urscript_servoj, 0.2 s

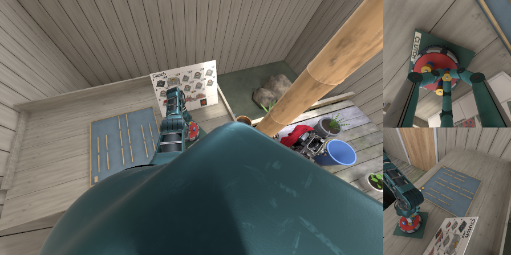R joints 47 43 33 -19 -112 -29, 355 -348 93, 0 0 -100, 94 -34 0, 14, tips 0 -16 152, 13 7 152, -14 8 152. Torso joints 830. Base. Head -53 63. Camera 69 -51 885, 28 -36 -89, -79 -61 0
servoj([0.8275, 0.7515, 0.5846, -0.3273, -1.9596, -0.5046])
rq_move(230)
set_thumb([0.000, -0.016, 0.152])
set_index([0.013, 0.007, 0.152])
set_middle([-0.014, 0.008, 0.152])
set_torso([0.830])
set_base([0.000, 0.000, 0.0000])
set_head([-0.9180, 1.0966])

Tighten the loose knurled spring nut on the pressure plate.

servoj([0.8120, 0.7171, 0.6562, -0.3980, -1.9562, -0.6279])
rq_move(229)
set_thumb([0.000, -0.017, 0.152])
set_index([0.014, 0.007, 0.151])
set_middle([-0.015, 0.008, 0.152])
set_head([-0.9157, 1.0966])
